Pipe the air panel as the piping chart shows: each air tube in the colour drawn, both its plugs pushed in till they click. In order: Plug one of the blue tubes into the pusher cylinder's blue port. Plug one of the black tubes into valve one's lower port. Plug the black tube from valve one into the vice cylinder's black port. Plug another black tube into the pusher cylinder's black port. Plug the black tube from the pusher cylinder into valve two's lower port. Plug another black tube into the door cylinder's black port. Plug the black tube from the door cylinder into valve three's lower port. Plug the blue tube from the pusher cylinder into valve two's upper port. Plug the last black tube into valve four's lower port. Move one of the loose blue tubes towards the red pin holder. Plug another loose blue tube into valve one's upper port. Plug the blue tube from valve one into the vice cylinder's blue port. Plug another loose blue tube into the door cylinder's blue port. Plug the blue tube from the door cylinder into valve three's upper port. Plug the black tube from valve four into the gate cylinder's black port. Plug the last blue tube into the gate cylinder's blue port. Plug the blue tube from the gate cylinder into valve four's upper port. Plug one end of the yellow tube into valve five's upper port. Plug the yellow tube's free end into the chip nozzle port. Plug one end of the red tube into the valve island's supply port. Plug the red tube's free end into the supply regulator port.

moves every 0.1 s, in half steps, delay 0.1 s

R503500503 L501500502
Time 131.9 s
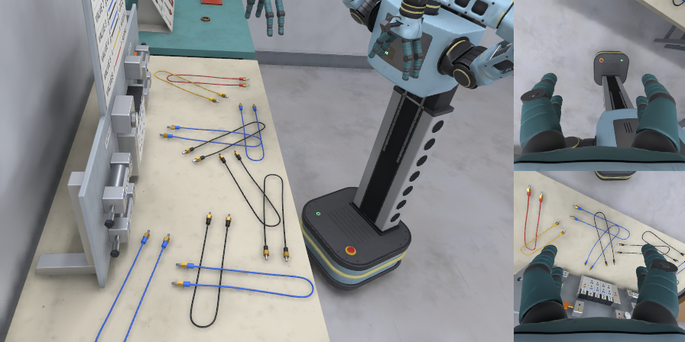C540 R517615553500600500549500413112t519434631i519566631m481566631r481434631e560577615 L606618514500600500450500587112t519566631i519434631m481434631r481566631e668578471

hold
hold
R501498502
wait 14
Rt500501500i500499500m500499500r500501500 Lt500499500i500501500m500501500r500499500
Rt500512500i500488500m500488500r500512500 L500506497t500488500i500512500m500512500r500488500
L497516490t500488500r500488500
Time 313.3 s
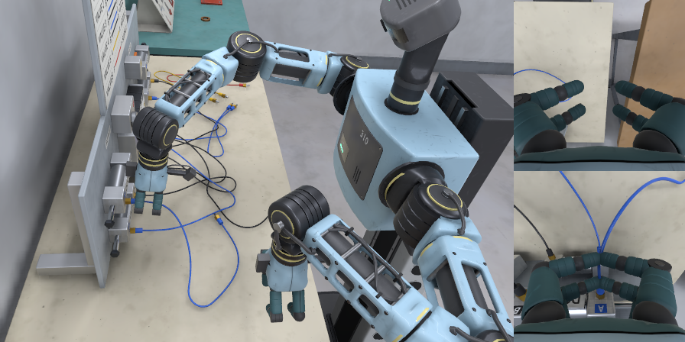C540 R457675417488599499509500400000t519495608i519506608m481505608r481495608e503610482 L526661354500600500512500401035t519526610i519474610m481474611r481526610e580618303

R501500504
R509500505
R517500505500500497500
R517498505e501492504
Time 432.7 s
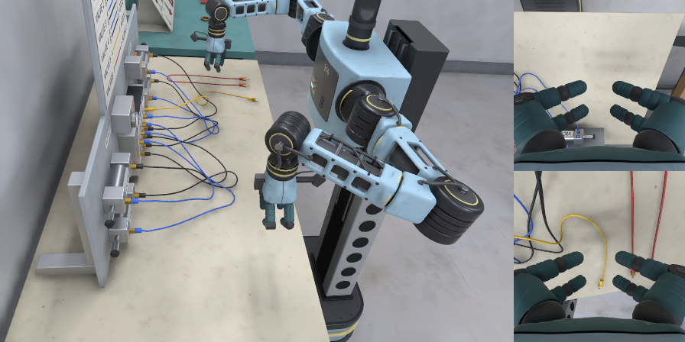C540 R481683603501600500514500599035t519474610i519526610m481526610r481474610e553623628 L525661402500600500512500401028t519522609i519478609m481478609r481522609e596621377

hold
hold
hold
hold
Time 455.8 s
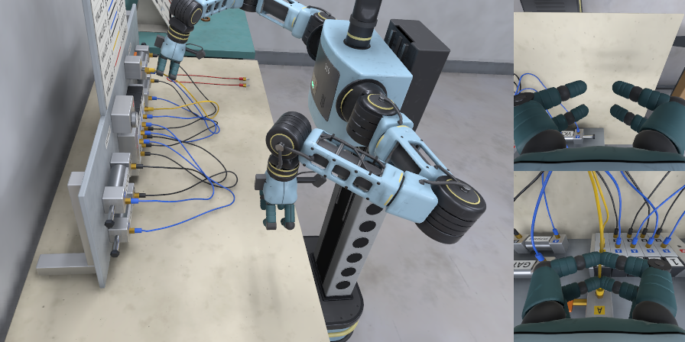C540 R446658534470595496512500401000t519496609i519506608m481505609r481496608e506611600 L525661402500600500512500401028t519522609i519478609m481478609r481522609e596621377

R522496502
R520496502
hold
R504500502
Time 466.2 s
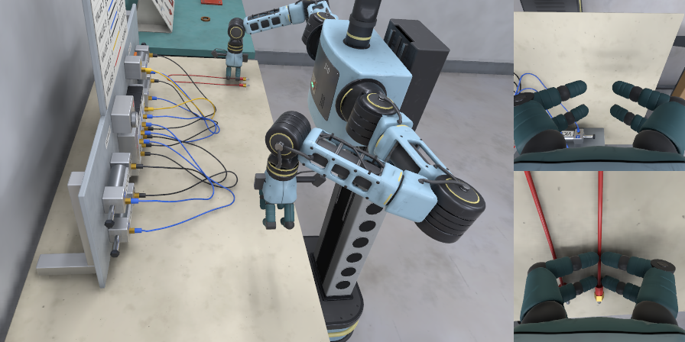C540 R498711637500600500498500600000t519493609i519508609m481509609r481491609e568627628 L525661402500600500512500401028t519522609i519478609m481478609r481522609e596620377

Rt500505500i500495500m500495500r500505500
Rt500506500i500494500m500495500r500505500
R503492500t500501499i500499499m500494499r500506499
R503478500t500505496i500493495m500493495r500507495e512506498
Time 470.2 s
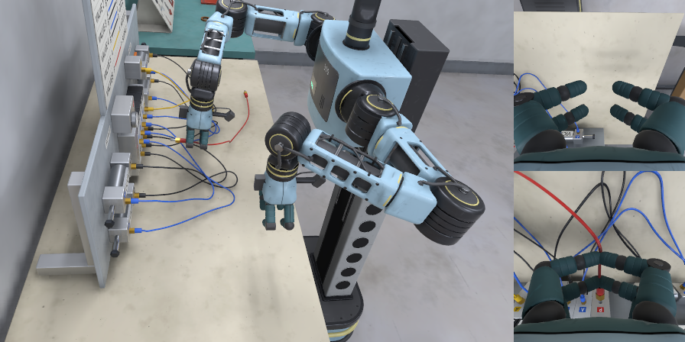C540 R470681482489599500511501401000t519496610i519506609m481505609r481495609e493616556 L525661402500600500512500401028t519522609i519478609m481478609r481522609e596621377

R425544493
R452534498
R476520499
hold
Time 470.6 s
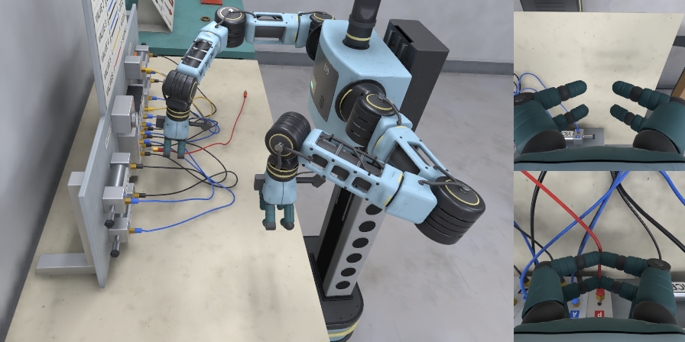C540 R460688480488599499511501401000t519496610i519506609m481505609r481495609e494621551 L525661402500600500512500401028t519522609i519478609m481478609r481522609e596621377

hold
hold
hold
hold
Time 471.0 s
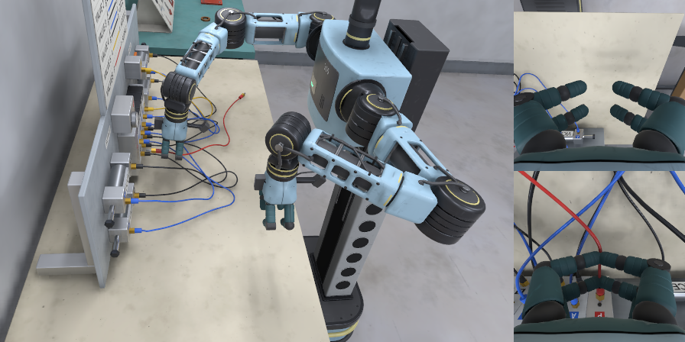C540 R459688480488599499512500401000t519496610i519506609m481505609r481495609e494621551 L525661402500600500512500401028t519522609i519478609m481478609r481522609e596621377

hold
R504498505
hold
hold
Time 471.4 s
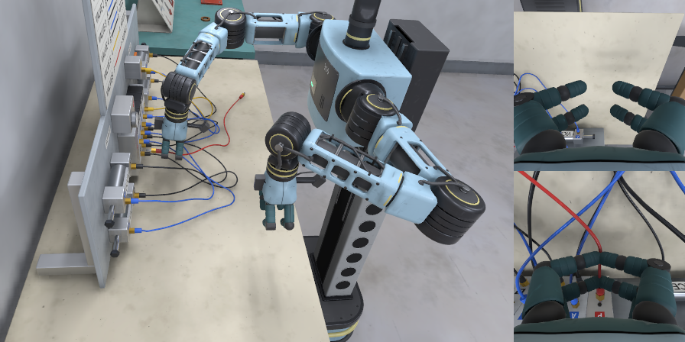C540 R459688480488599499512500401000t519496610i519506609m481505609r481495609e494621552 L525661402500600500512500401028t519522609i519478609m481478609r481522609e596621377

hold
hold
hold
hold
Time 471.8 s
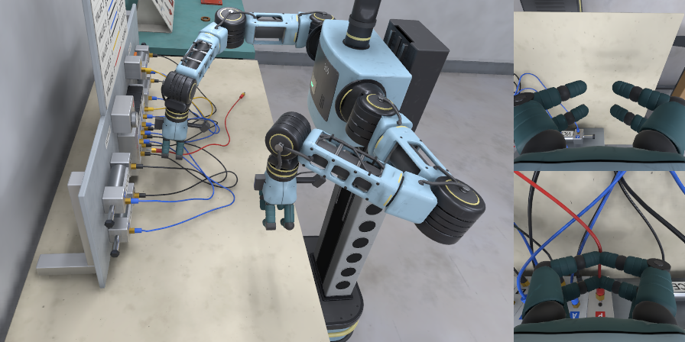C540 R459688481488599499512500401000t519496610i519506609m481505609r481495609e494621552 L525661402500600500512500401028t519522609i519478609m481478609r481522609e596621377

hold
hold
hold
hold
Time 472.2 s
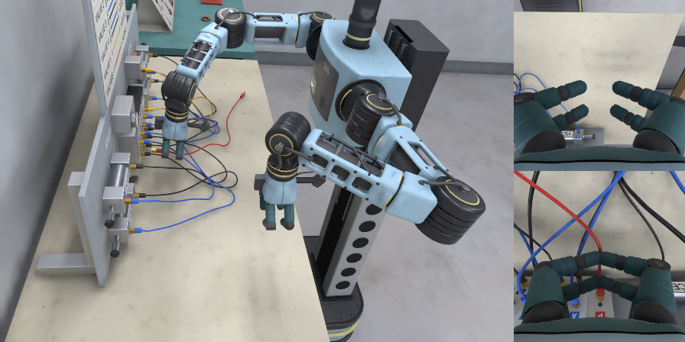C540 R459688481488599499512500401000t519496610i519506609m481505609r481495609e494621552 L525661402500600500512500401028t519522609i519478609m481478609r481522609e596621377

hold
hold
hold
hold
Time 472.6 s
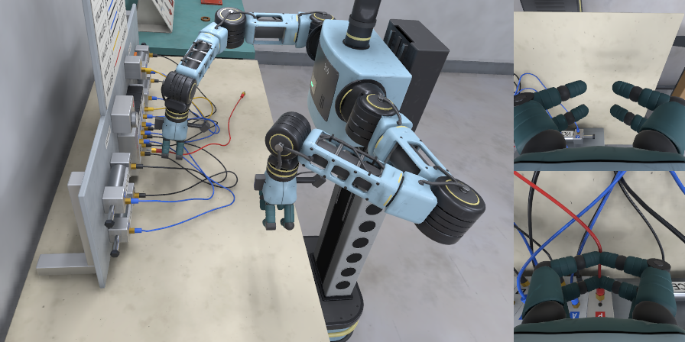C540 R459688481488599499512500401000t519496610i519506609m481505609r481495609e494621552 L525661402500600500512500401028t519522609i519478609m481478609r481522609e596621377

hold
hold
hold
hold
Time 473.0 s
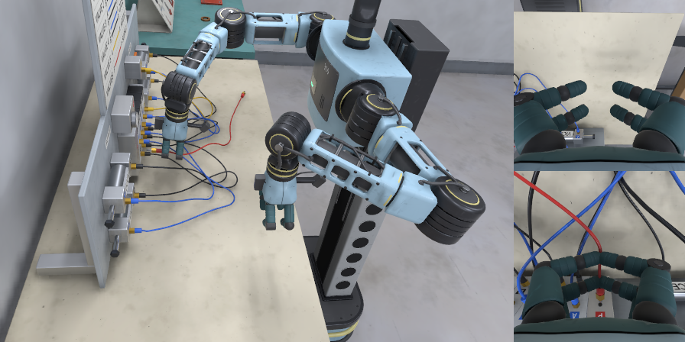C540 R459688481488599499512500401000t519496610i519506609m481505609r481495609e494621552 L525661402500600500512500401028t519522609i519478609m481478609r481522609e596621377

hold
hold
hold
hold
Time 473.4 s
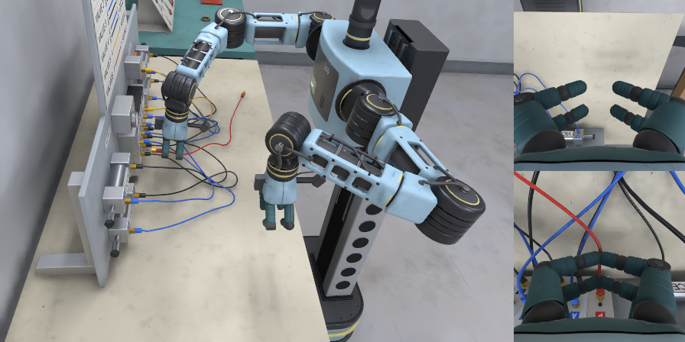C540 R459688481488599499512500401000t519496610i519506609m481505609r481495609e494621552 L525661402500600500512500401028t519522609i519478609m481478609r481522609e596621377

hold
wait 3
R500498503
R494498502499500493500
R487498503500500484500
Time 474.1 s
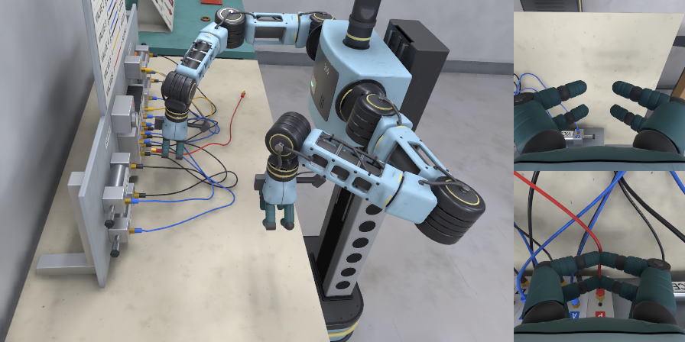C540 R459688481489599499512500401000t519496610i519506609m481505609r481495609e494621552 L525661402500600500512500401028t519522609i519478609m481478609r481522609e596621377

R480500501
R480500501
R480500501
R482498499
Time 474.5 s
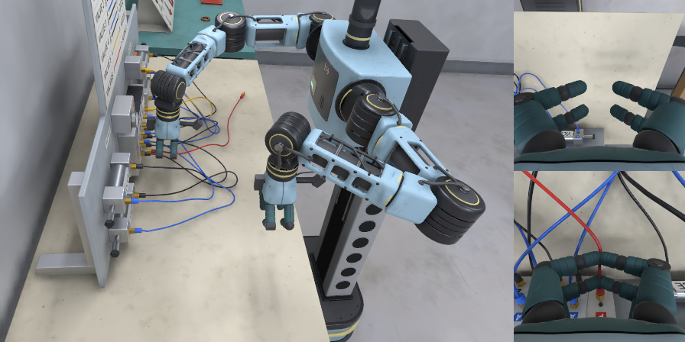C540 R455688480495600499512500401000t519496610i519506609m481505609r481495609e494623548 L525661402500600500512500401028t519522609i519478609m481478609r481522609e596621377

R482498499
R482496499
R487498500
Rt500515485i500479480m500481480r500519480
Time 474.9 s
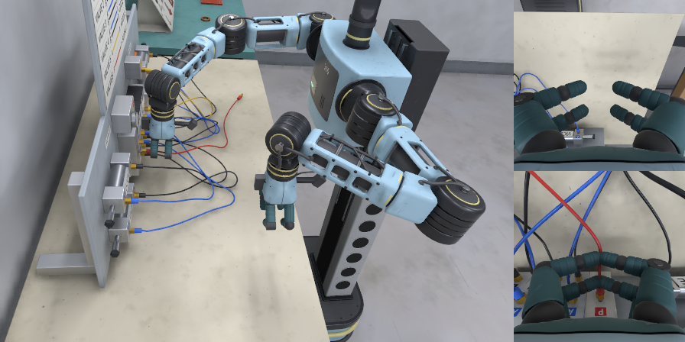C540 R453688480495600499512500401000t519496610i519506609m481505609r481495609e495623545 L525661402500600500512500401028t519522609i519478609m481478609r481522609e596621377

Ri500479479m500481479
Rt500516484i500478478m500480478r500520478
hold
R497500503
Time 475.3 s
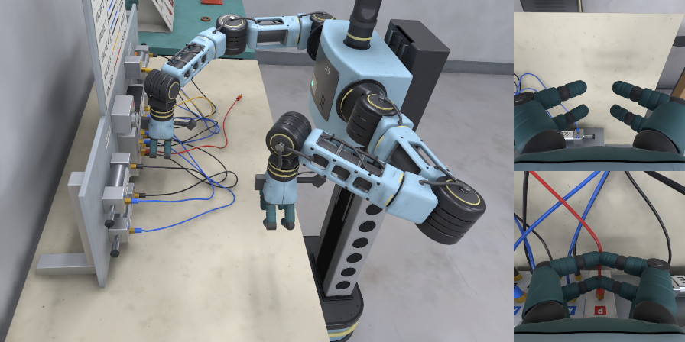C540 R452688480494600499512500401000t519496610i519506609m481505609r481495609e495623545 L525661402500600500512500401028t519522609i519478609m481478609r481522609e596620377

R488498502
R482498499
R476498502500500500500
R476500502
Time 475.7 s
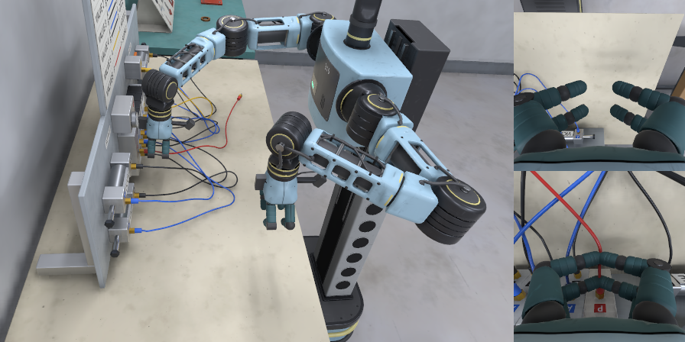C540 R451688479495600499512500401000t519496610i519506609m481505609r481495609e495624543 L526661402500600500512500401028t519522609i519478609m481478609r481522609e596620377

R473502501
R476502502
R478500502
R480500503
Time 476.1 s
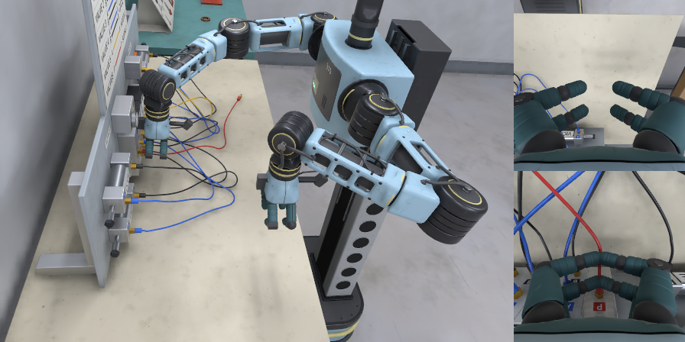C540 R450688479494600499512500401000t519496610i519506609m481505609r481495609e496624542 L526661402500600500512500401028t519522609i519478609m481478609r481522609e596620377

R487500503
R497500505
R505500506
R512500506
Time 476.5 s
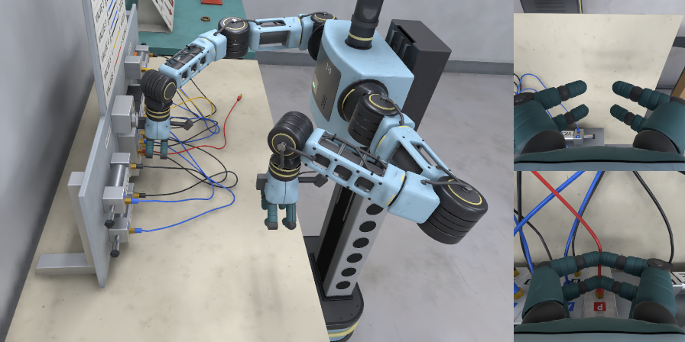C540 R450688479494600499512500401000t519496610i519506609m481505609r481495609e495624543 L525661402500600500512500401028t519522609i519478609m481478609r481522609e596620377

R512498506
hold
Rt500515485i500479480m500481480r500519480
Rt500513488i500482484m500484484r500516484
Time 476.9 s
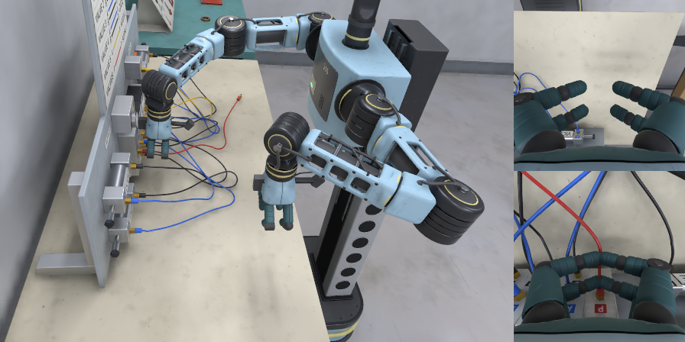C540 R451688480494600499512500401000t519496610i519506609m481505609r481495609e495624545 L525661402500600500512500401028t519522609i519478609m481478609r481522609e596621377

Rt500514487i500481483m500483483r500517483
Rt500515485i500480480m500481480r500519480
Rt500516484i500478478m500480478r500520478
hold
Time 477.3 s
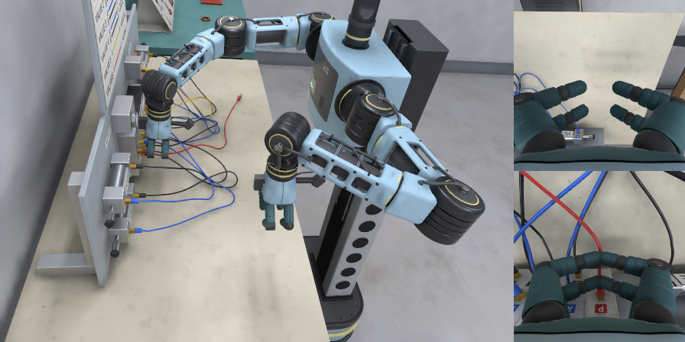C540 R451688480495600499512500401000t519496610i519506609m481505609r481495609e495624545 L525661402500600500512500401028t519522609i519478609m481478609r481522609e596621377

hold
R503500503t500511488i500483483m500484483r500516483
R498500501t500497496i500498495m500500495r500501495
R498492501t500485500i500515501m500517501r500484501
R504482502t500482501i500521502m500521502r500479502
R521464507500500500500t500482502m500522502r500478502e494476515
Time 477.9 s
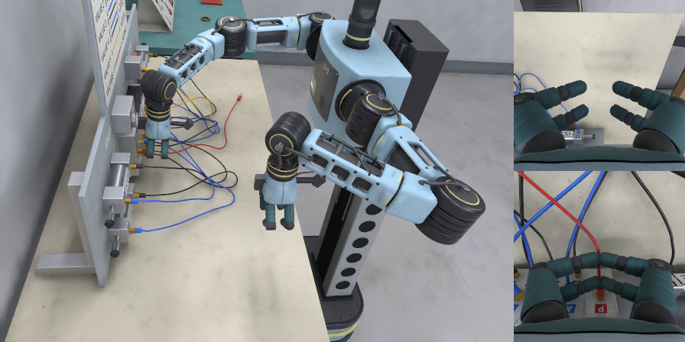C540 R450687480495600499512500401009t519487609i519512608m481512609r481488608e495623544 L525661402500600500512500401028t519522609i519478609m481478609r481522609e596621377

R541452513t500490501i500510501m500511501r500489501e493466536
R572446522500500497500t500496500m500503500r500496500e491462556
R603450533501500494500e492464570
R625456541499500493500
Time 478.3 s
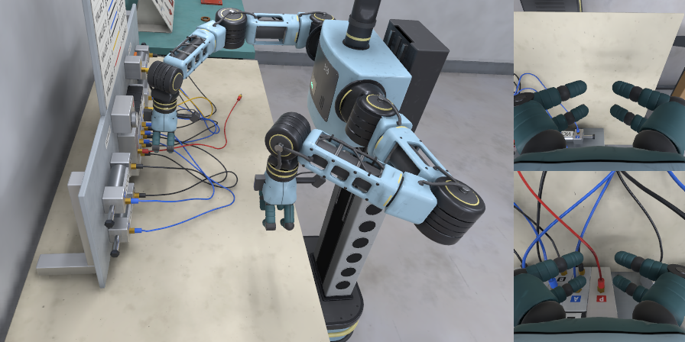C540 R458680482495600499512500401035t519474610i519526610m481526610r481474610e494617553 L525661402500600500512500401028t519522609i519478609m481478609r481522609e596621377

R636462548501504492500r500500501
R628468564501514492500
R615474582501528492500e511480591
R587480602502546493500
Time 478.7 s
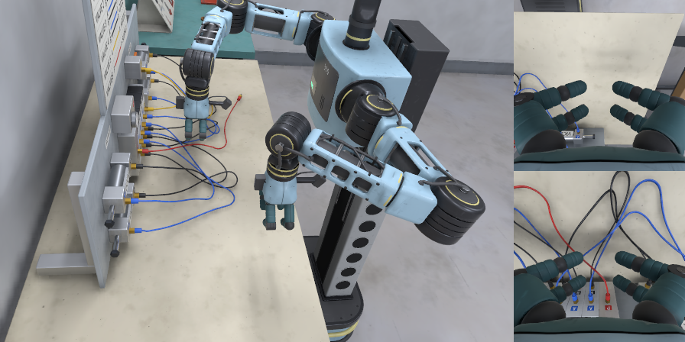C540 R480674490498600499507499400035t519474610i519526610m481526610r481474611e494613569 L525661402500600500512500401028t519522609i519478609m481478609r481522609e596621377

R562488619501560494500r500500499
R541494628502570496500
R528498631502574496500
R523500631502576496500
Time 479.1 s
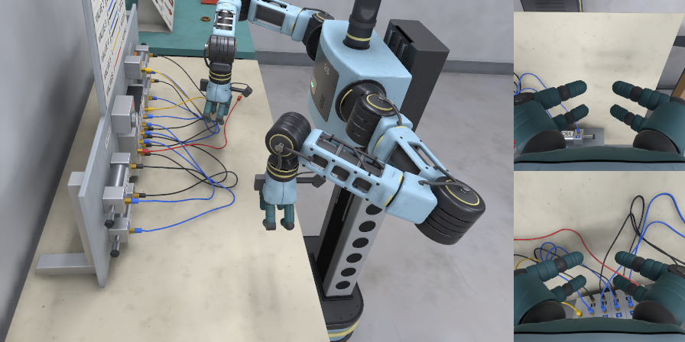C540 R490671510499600499473499404035t519474610i519526610m481526610r481474610e500612589 L525661402500600500512500401028t519522609i519478609m481478609r481522609e596621377

R521502632502578496500e574502615
R521502632503578497500
R521500632502578499500
R518500631502576499500
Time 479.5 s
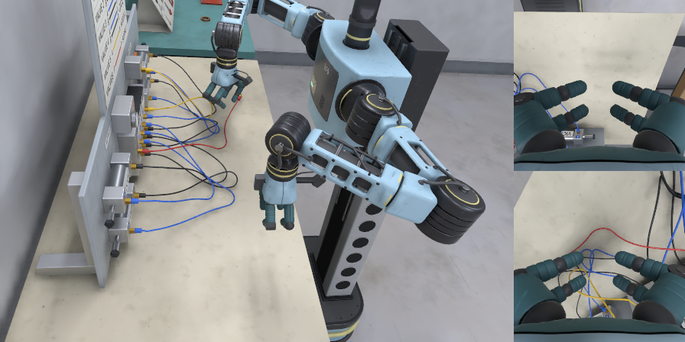C540 R493672532500600499433499426035t519474610i519526610m481526610r481474610e514613609 L525661402500600500512500401028t519522609i519478609m481478609r481522609e596621377

R515500631502576499500
R513500631503578497500
R513500631503578497500
R515500631502578499500
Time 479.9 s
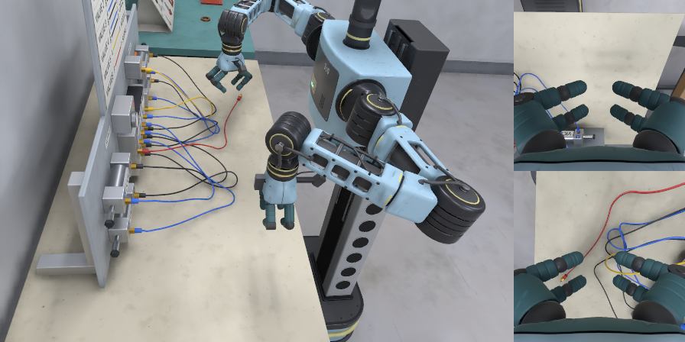C540 R496672555500600499407500463035t519474610i519526610m481526610r481474610e535618623 L525661402500600500512500401028t519522609i519478609m481478609r481522609e596621377

R520500630502576499500
R524508629502576499500
R526522625503574497500e620530512
R522554608504562499500
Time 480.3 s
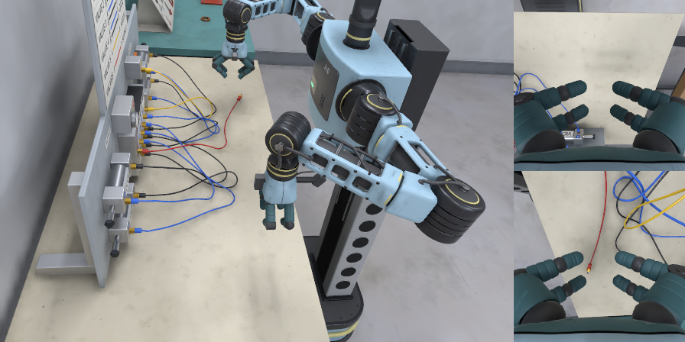C540 R498672574500600498400500502035t519474610i519526610m481526610r481474610e553621628 L525661402500600500512500401028t519522609i519478609m481478609r481522609e596621377

R519588582503548500500
R513610548503528500500
R509610524503514500500
R505590509
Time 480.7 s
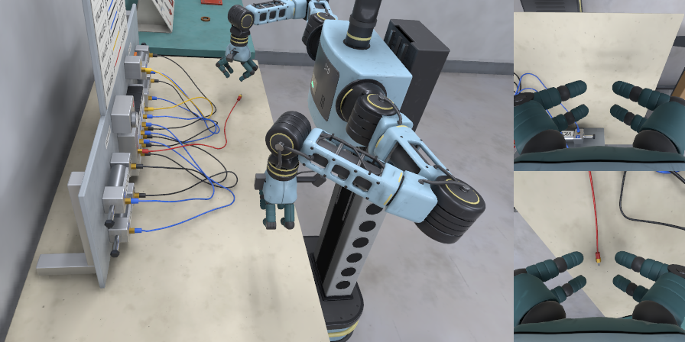C540 R501687590500600499406501534035t519474610i519526610m481526610r481474610e566624629 L525661402500600500512500401028t519522609i519478609m481478609r481522609e596621377

R504564502
R503536500
R503516500
hold
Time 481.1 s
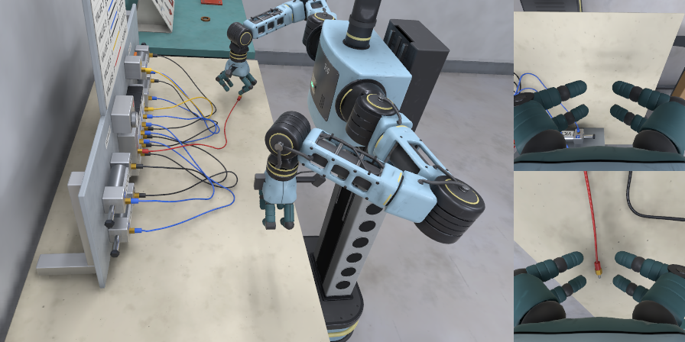C540 R501698590501600500406500534035t519474610i519526610m481526610r481474610e565624629 L525661402500600500512500401028t519522609i519478609m481478609r481522609e596621377

hold
hold
R503524500500498500500t500504499i500496499m500496499r500504499
R504548499500496500500e490506500
R506564498500494500500r500504499
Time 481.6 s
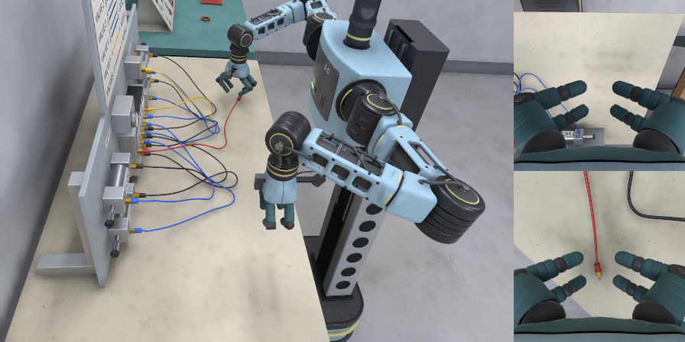C540 R502700590500600500406500534032t519476610i519524610m481524610r481476609e563624629 L525661402500600500512500401028t519522609i519478609m481478609r481522609e596621377

R506562498t500505500i500495500m500494500r500505500
R506550501498496501500t500505500i500495500m500495500r500505500
R504534499t500505500i500495500m500495500r500505500
R503516500t500505500i500495500m500495500r500505500
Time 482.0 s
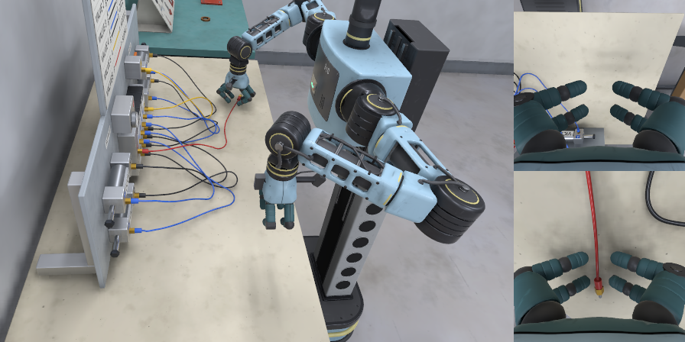C540 R502710590500600500405501531021t519482609i519519609m481519609r481481609e560624629 L525661402500600500512500401028t519522609i519478609m481478609r481522609e596621377

Rt500505500i500495500m500495500r500505500
Rt500505500i500495500m500495500r500505500
Rt500505500i500495500m500495500r500505500
Rt500505500i500495500m500496500r500504500
